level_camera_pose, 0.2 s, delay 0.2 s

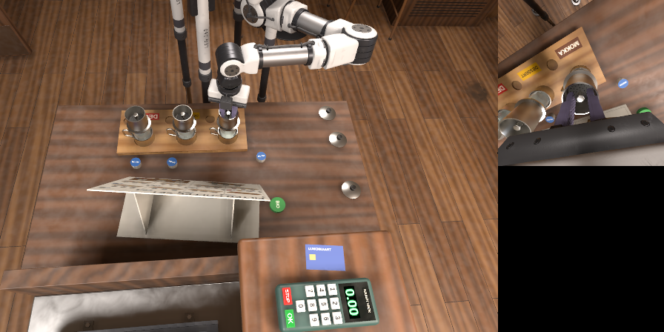R -2 826 590, 0 100 -1, 98 0 -18, 23. Base. Camera 973, 7 89 45, 100 -7 0
R499706397500600499598500482023 B500500500

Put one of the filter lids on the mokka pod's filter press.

R499702397
